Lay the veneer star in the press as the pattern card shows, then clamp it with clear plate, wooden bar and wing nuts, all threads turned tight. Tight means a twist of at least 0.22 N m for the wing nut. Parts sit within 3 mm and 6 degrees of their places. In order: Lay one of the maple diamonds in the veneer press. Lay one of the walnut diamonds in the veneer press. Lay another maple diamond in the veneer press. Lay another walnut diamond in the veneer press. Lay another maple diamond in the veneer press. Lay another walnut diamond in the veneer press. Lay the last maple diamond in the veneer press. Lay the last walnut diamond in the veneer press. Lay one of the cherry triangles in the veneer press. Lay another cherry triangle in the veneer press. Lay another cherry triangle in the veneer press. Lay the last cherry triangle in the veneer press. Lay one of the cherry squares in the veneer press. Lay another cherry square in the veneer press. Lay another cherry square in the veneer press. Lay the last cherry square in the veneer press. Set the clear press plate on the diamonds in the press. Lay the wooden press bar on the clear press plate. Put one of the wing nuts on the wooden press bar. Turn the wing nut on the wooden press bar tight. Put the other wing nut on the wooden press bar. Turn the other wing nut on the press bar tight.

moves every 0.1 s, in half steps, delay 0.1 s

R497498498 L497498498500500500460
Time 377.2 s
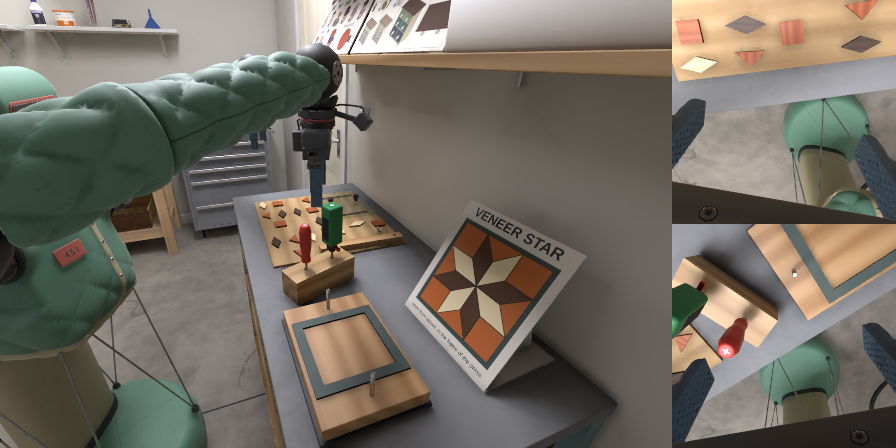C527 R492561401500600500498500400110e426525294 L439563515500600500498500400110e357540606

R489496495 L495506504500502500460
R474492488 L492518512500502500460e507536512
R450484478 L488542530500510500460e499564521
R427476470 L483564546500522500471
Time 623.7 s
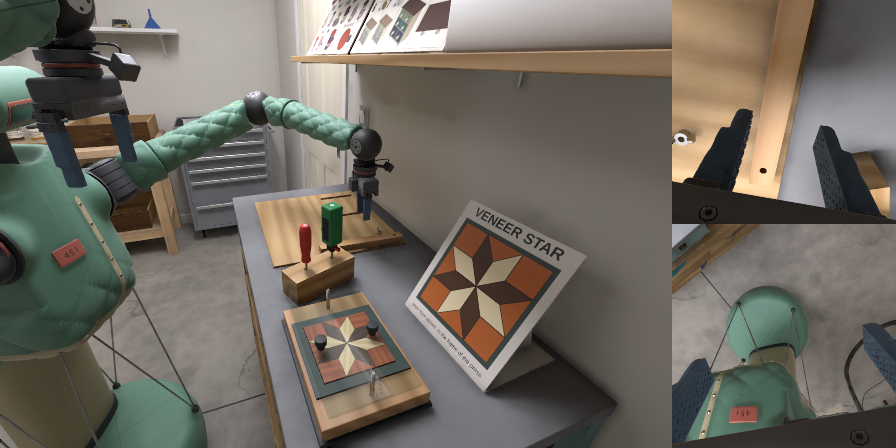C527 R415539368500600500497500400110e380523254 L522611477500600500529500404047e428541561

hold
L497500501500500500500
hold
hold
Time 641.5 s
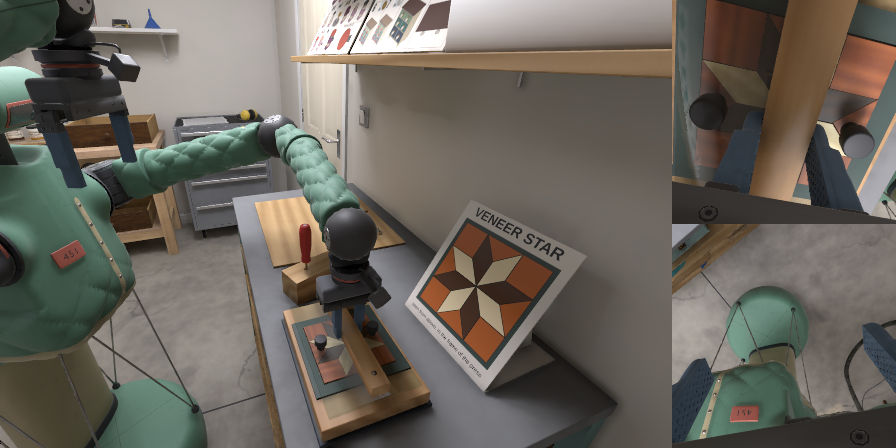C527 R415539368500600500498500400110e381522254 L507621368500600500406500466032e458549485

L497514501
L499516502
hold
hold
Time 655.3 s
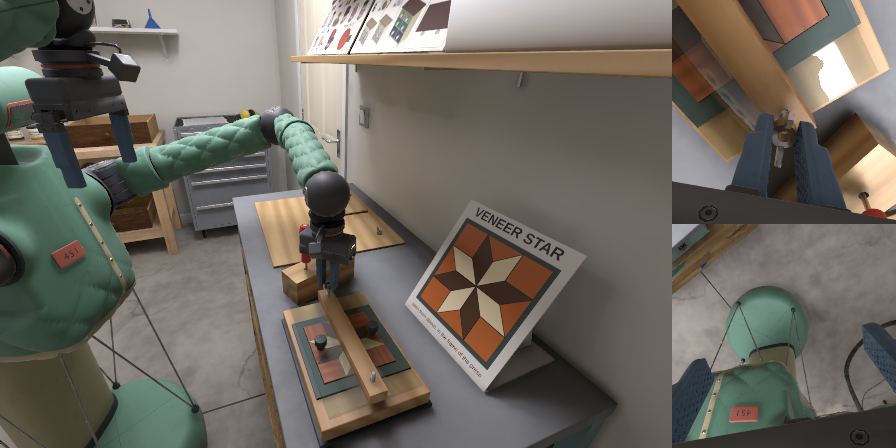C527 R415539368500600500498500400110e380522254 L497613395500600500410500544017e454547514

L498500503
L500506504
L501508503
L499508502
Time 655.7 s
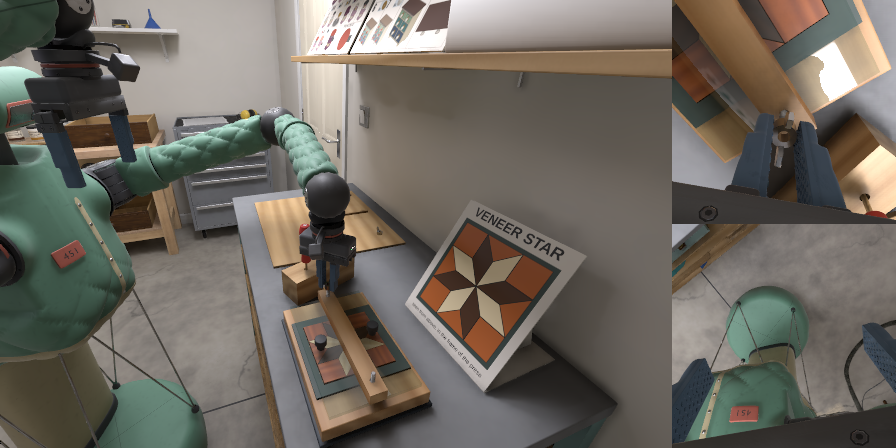C527 R414539368500600500498500400110e380522254 L497614395500600500410500544017e454547514

L497508501
L496510502
L498510503
L498510503
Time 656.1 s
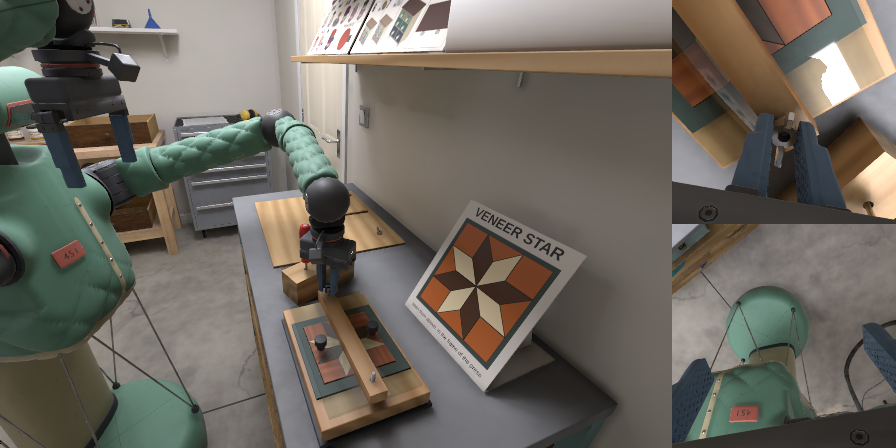C527 R414539368500600500498500400110e380522254 L497617395500600500410500544017e454549514

L499508502
L499504502e504504491
L499500502e504502491
hold
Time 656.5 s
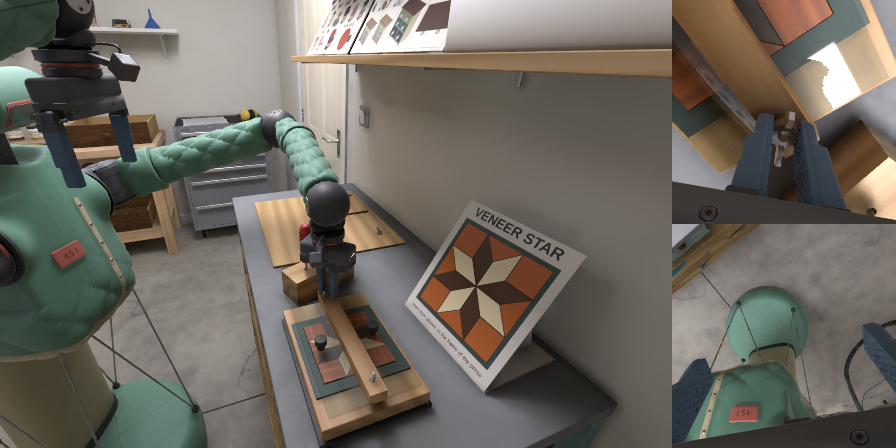C527 R414539368500600500498500400110e380522254 L497618395500600500410500544017e454549513

hold
hold
L499498502500542500500
L499498502500586500500e509530494
L499498502498608499500
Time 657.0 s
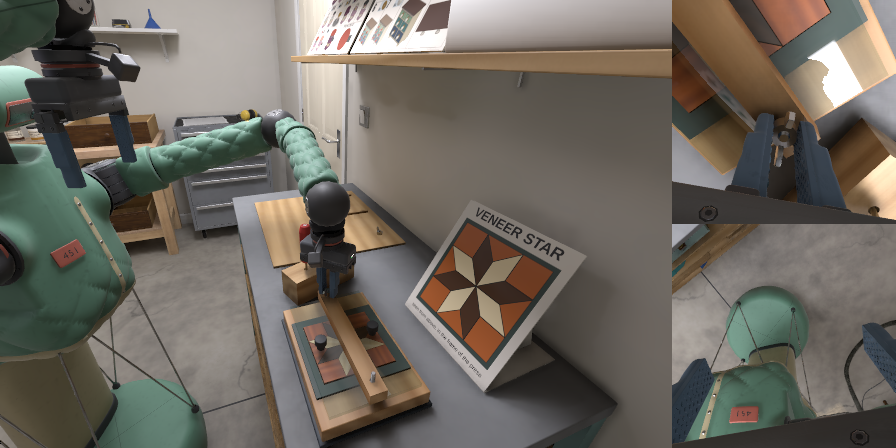C527 R414539368500600500498500400110e380522254 L497618395500600500415500553017e455550514

L499498502498610499500e508532498
L499498502498610499500
L499498502498610499500e508528495
L499498502500608500500
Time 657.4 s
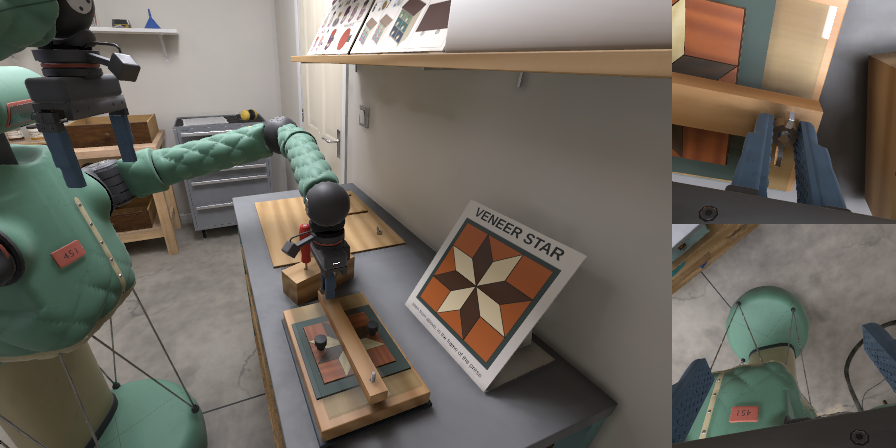C527 R414539368500600500498500400110e380522254 L497618395500600500477500597017e456555514

L499498502500600500500e507526493
L499498502498566499500
L499498502498528499500
hold
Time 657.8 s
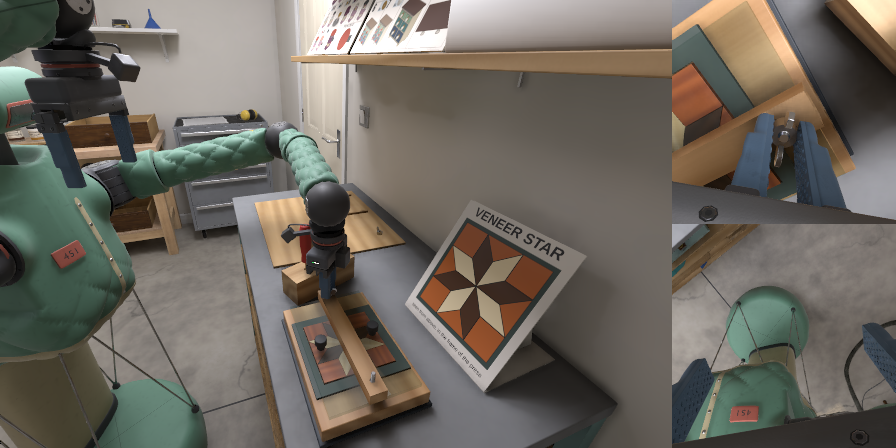C527 R415539368500600500498500400110e380523254 L497618395500600500542500591017e456559515

hold
L499498502500500500533
hold
hold
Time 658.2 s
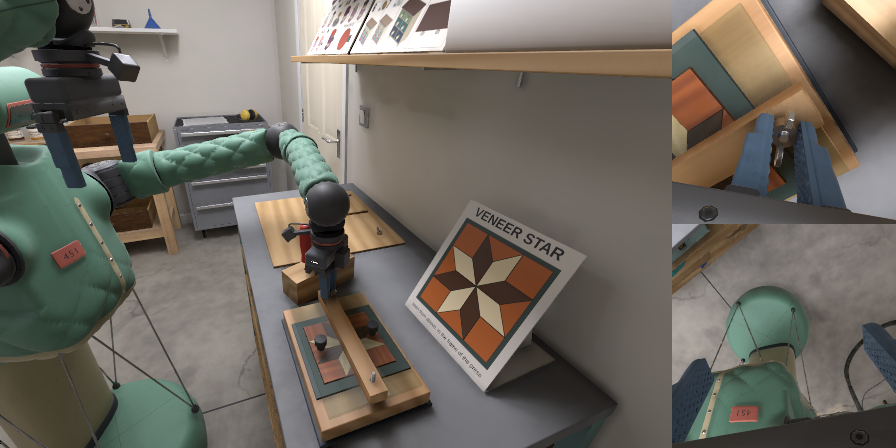C527 R414539368500600500498500400110e380523254 L497618395500600500544500590018e456559515

hold
hold
L496484502
L497476501
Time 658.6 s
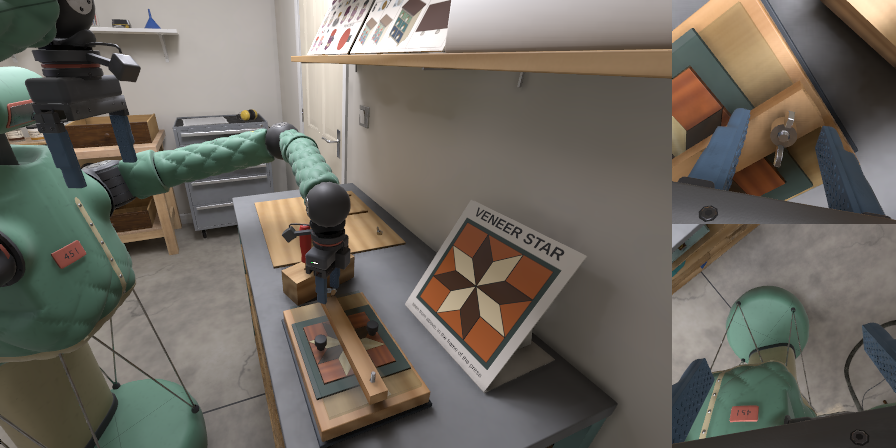C527 R415539368500600500498500400110e380523254 L497619395500600500544500590050e456559515

L494480491
L492490483
L505496474
L519498470e511504457
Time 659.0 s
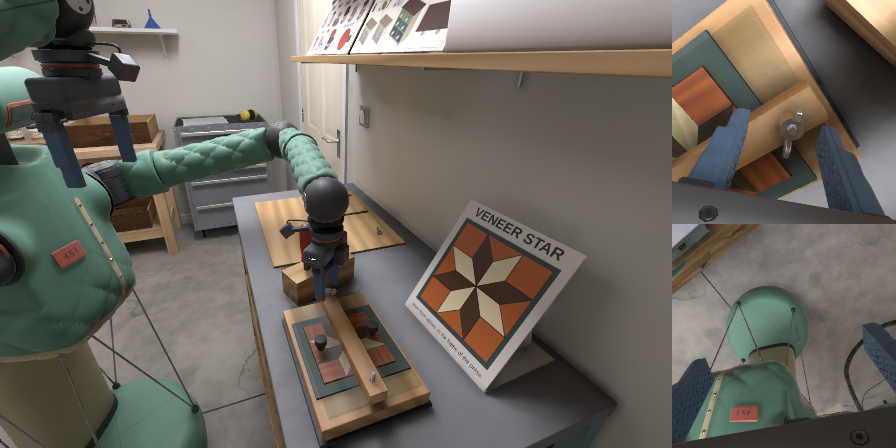C527 R414539368500600500498500400110e380523254 L496616393500600500544500590050e457558513

L513498465
L498496466
L478498472
L464498482
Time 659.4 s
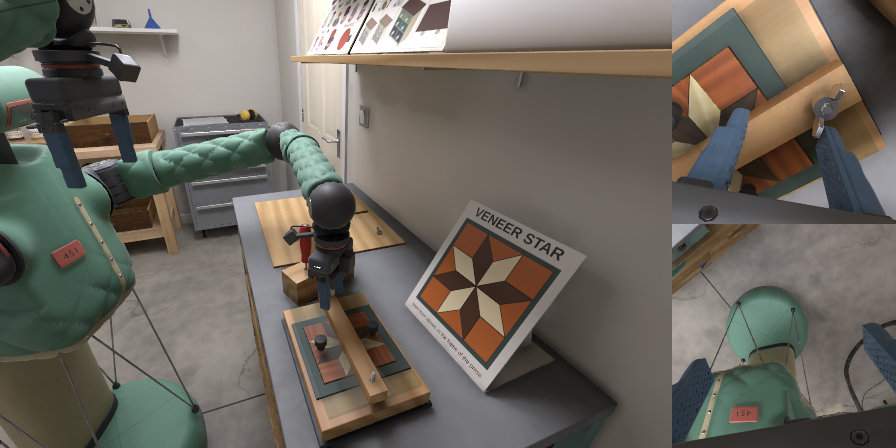C527 R415539367500600500498500400110e380522254 L498616386500600500544500590051e458557506

L457496501
L454496516e496500517
L462496530e494500527
L475496539e495506530
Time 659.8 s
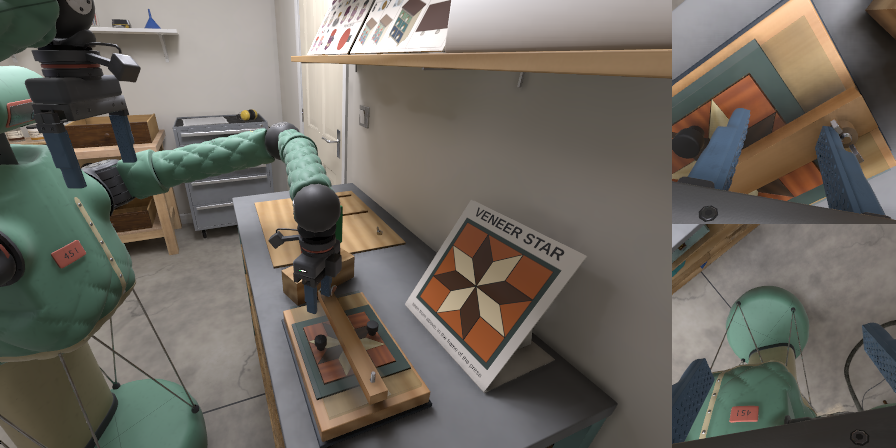C527 R415539367500600500497500400110e380522254 L490616385500600500544500590050e457556509

L496498540e496510528
L515500536
L531500522
L542498508
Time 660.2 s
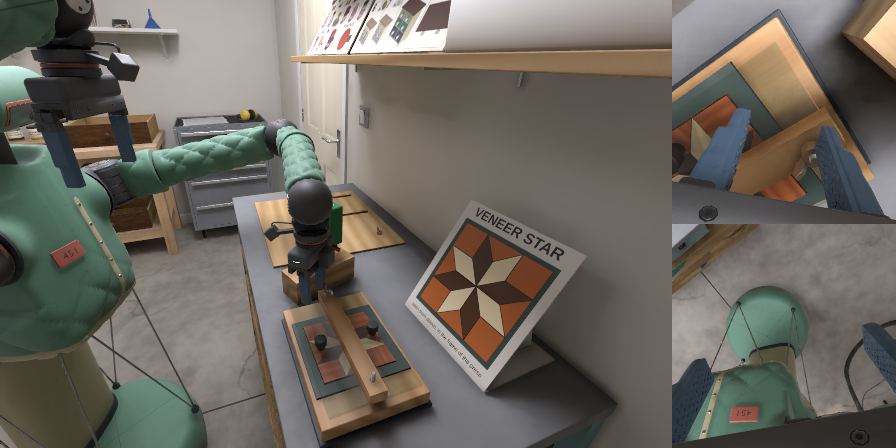C527 R414539368500600500497500400110e380522254 L489616392500600500544500590049e456556514

L543498489
L537498476
L520498465e510504454
L502496463
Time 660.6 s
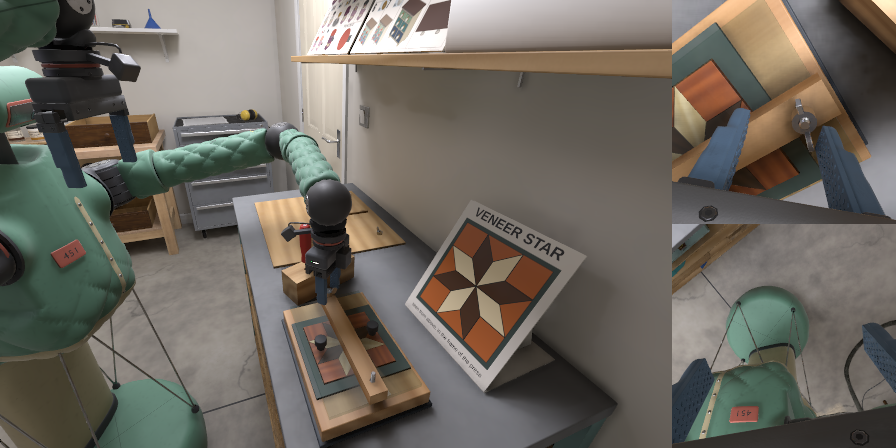C527 R415539368500600500498500400110e380522254 L498616390499600500544500590050e457558510

L481494471
L467494481
L456496495
L453498510e498500511
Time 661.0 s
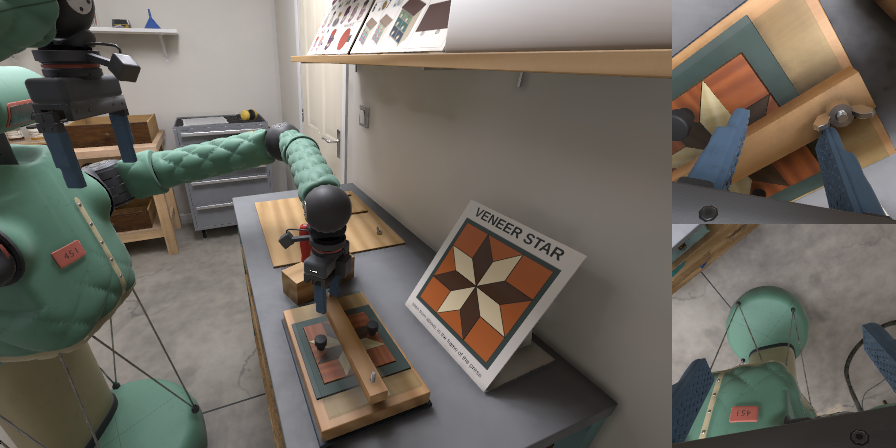C527 R415539368500600500498500400110e380522254 L495616384500600500544500590051e458557505

L461498527
L471496538
L490498541
L512498536
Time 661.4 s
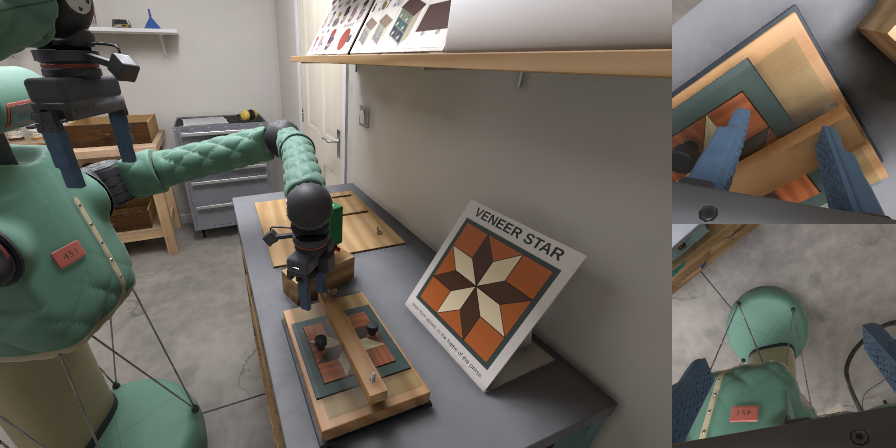C527 R414539367500600500497500400110e380522254 L488616388500600500544500590050e457556511

L530498524
L540498511
L542498494e508508472
L538498477e510504459
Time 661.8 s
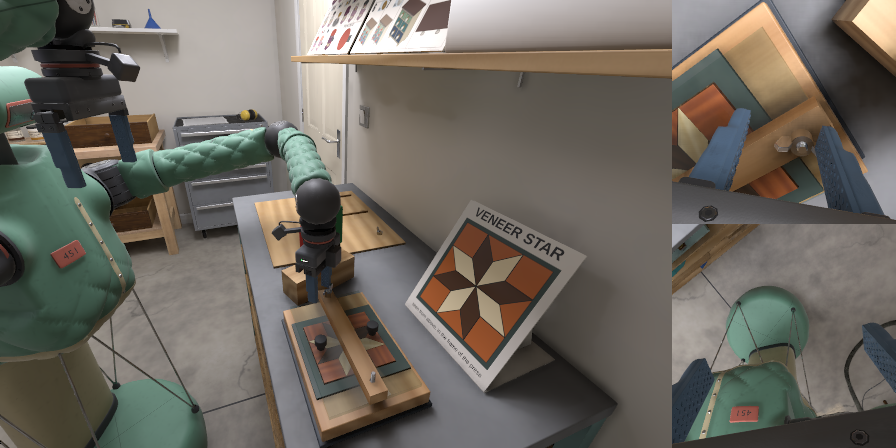C527 R414539368500600500497500400110e380522254 L494616393500600500544500590050e457558512

L524496466
L505498463
L484496469
L469496478
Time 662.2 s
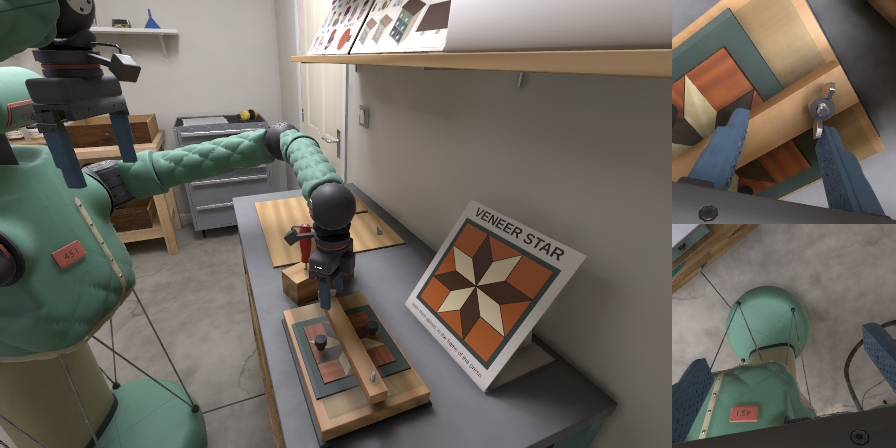C527 R415539367500600500498500400110e380523254 L498616386499600500544500590051e458558505

L457496494
L452496508e498500511
L459496526
L469496537
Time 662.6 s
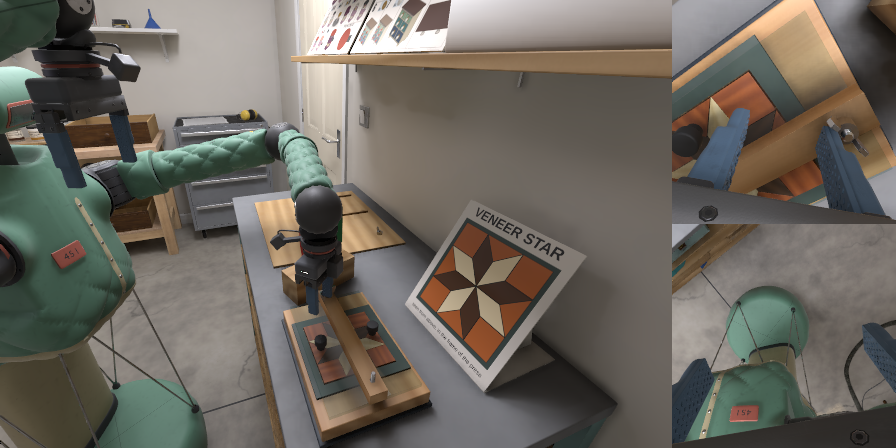C527 R415539368500600500498500400110e380522254 L492616384500600500544500590050e458557506

L489498540
L508500536
L526500526
L538498515e503508495
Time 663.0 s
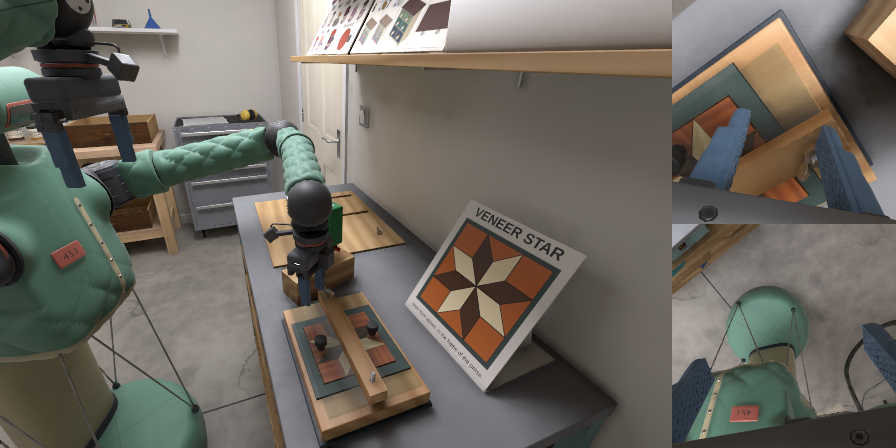C527 R414539368500600500497500400110e380522254 L489616391500600500544500590049e456557513

L543498496
L541496481
L528498468
L510498462499500497500
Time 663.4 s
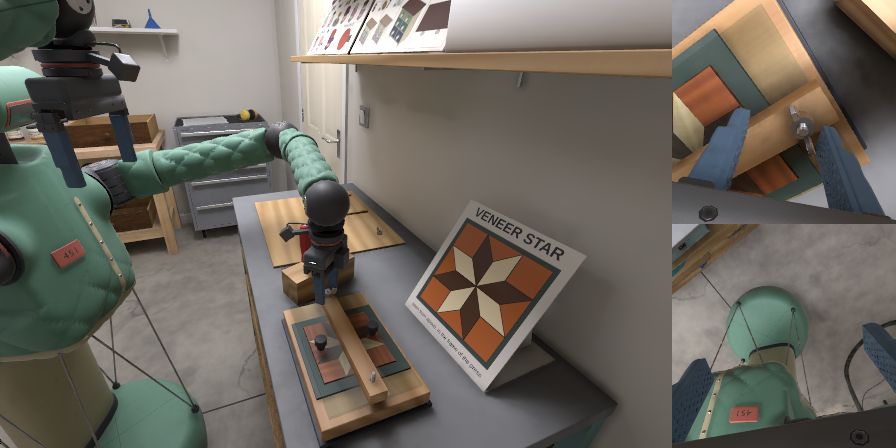C527 R414539368500600500498500400110e380522254 L497617391499600500544500590050e457558511

L488496466
L471496474e505500474
L459496490e501498491
L454496506e498500511
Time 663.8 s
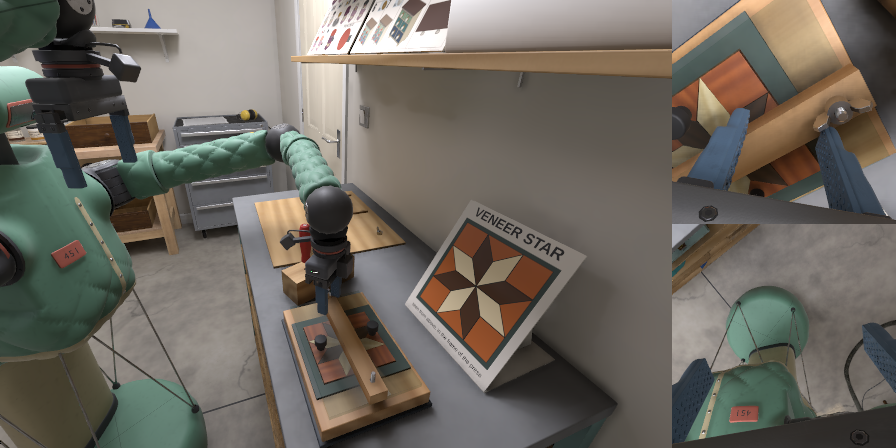C527 R415539368500600500498500400110e380522254 L497617384500600500544500590051e458558505

L459496523
L466496535
L484498540
L503498540
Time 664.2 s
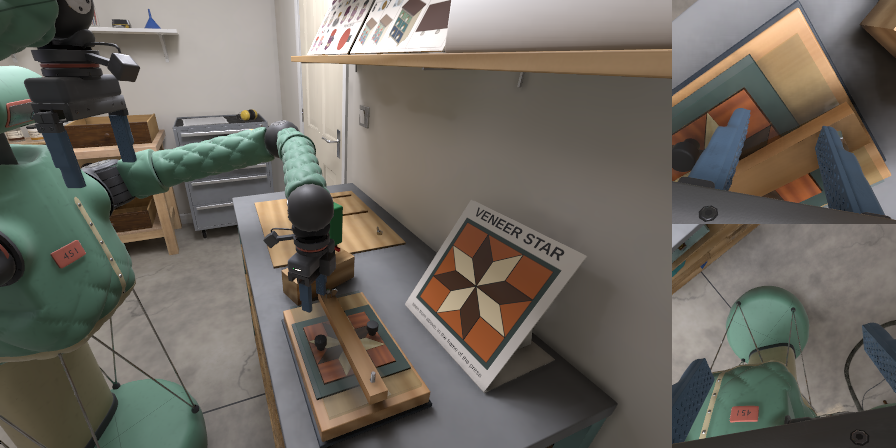C527 R414539368500600500497500400110e380522254 L489617387501600500544500590050e457556510

L522498528
L533496519
L525486509e503500488
L511478505e501492487
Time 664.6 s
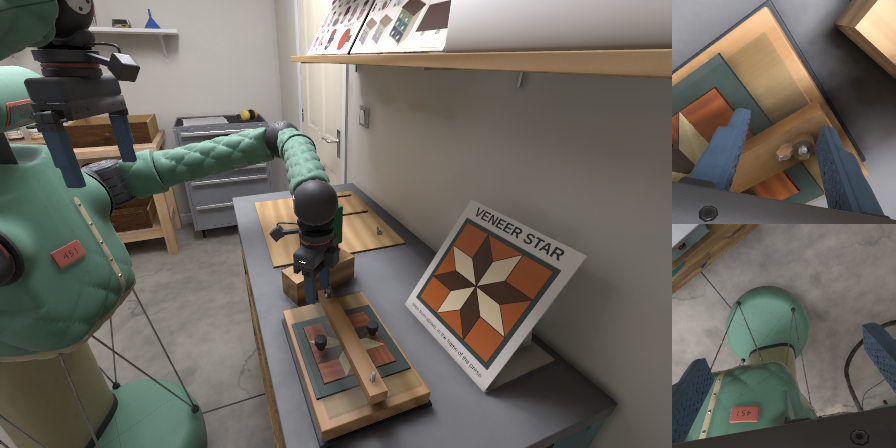C527 R414539368500600500497500400110e380522254 L492617393500600500544500590050e456558514

L502478501
hold
hold
hold
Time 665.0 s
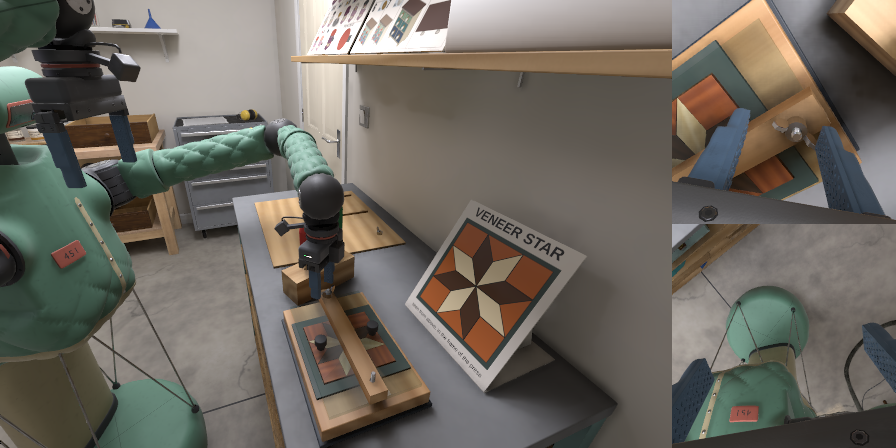C527 R414539368500600500498500400110e380522254 L494614393500600500544500590050e456556514

L498480503500498500482
L500460504500494500500
L504436505500482500500
L510426511500468500500e494466491
